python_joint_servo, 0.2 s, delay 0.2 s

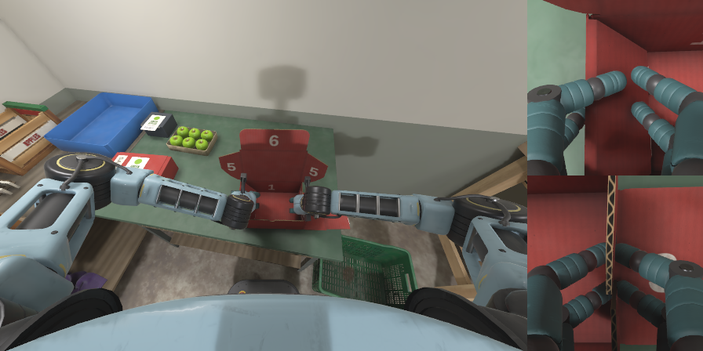R joints 54 47 -93 117 -148 72 -6, 408 -146 20, 36 0 -93, -4 -100 -1, 0, tips 19 -8 128, 19 5 127, -19 6 126, -19 -6 126. L joints 73 29 -113 118 -156 80 13, 423 65 68, 60 3 -80, -5 -100 -7, 4, tips 19 21 131, 19 1 120, -19 -26 132, -19 24 132. Torso joints 770. Base. Head 0 55. Camera 116 -5 641, 58 0 -82, 0 -100 0
right.servo_j([0.943, 0.821, -1.632, 2.039, -2.578, 1.252, -0.109])
right.gripper.move(0.000)
right.move_thumb(0.019, -0.008, 0.128)
right.move_index(0.019, 0.005, 0.127)
right.move_middle(-0.019, 0.006, 0.126)
right.move_ring(-0.019, -0.006, 0.126)
left.servo_j([1.281, 0.504, -1.980, 2.067, -2.716, 1.403, 0.226])
left.gripper.move(0.004)
left.move_thumb(0.019, 0.021, 0.131)
left.move_index(0.019, 0.001, 0.120)
left.move_middle(-0.019, -0.026, 0.132)
left.move_ring(-0.019, 0.024, 0.132)
torso.move(0.770)
base.move(0.000, 0.000, 0.000)
head.move(-0.002, 0.958)

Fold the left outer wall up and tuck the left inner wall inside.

right.servo_j([0.945, 0.826, -1.629, 2.042, -2.568, 1.249, -0.115])
right.move_thumb(0.019, 0.007, 0.119)
right.move_index(0.019, -0.019, 0.109)
right.move_middle(-0.019, -0.019, 0.110)
right.move_ring(-0.019, 0.019, 0.110)
left.servo_j([1.285, 0.500, -1.974, 2.065, -2.702, 1.406, 0.219])
left.gripper.move(0.010)
left.move_thumb(0.019, 0.017, 0.130)
left.move_index(0.019, -0.014, 0.130)
left.move_middle(-0.019, -0.014, 0.129)
left.move_ring(-0.019, 0.013, 0.129)
torso.move(0.768)
base.move(0.000, 0.000, 0.001)
